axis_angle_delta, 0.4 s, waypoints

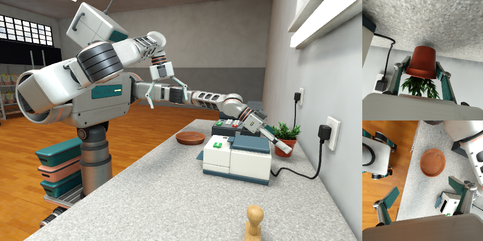R 466 27 190, 20 12 -97, 84 49 24, 144. L 959 41 58, 84 -14 -53, 17 98 1, 75. Camera 828 -781 320, -34 91 -23, 93 36 1

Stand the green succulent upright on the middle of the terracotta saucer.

right position: 0.0 0.0 0.0
left position: -5.5 0.7 3.2; rotation: 0.00 0.04 -1.00 4.3; gripper: 7.3
